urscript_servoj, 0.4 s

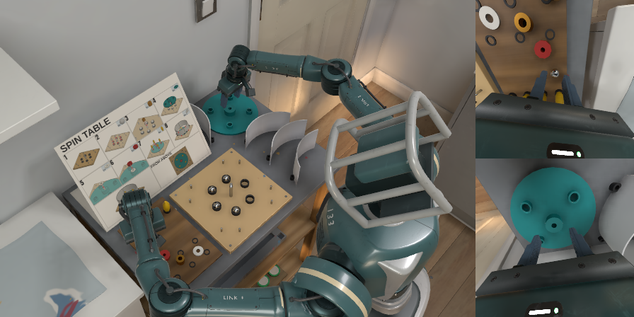R joints 95 34 -106 49 -82 74 -155, 648 -337 76, 17 -3 -98, 17 99 0, 56. L joints 94 38 -104 78 95 -80 9, 549 234 51, 0 0 -100, 50 86 0, 31. Torso joints 344. Base. Camera 12 646 1282, 31 -52 -80, -84 -54 2
servoj([1.6515, 0.5853, -1.8461, 0.8522, -1.4398, 1.2843, -2.7090]) # right
rq_move(124) # right
servoj([1.6373, 0.6598, -1.8123, 1.3541, 1.6647, -1.3879, 0.1509]) # left
rq_move(184) # left
set_torso([0.344])
set_base([0.000, 0.000, 0.0000])

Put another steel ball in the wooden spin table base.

servoj([1.6520, 0.5857, -1.8461, 0.8530, -1.4398, 1.2845, -2.7087]) # right
servoj([1.6076, 0.6555, -1.8161, 1.3467, 1.6472, -1.3616, 0.1521]) # left
set_base([0.000, 0.000, -0.0003])
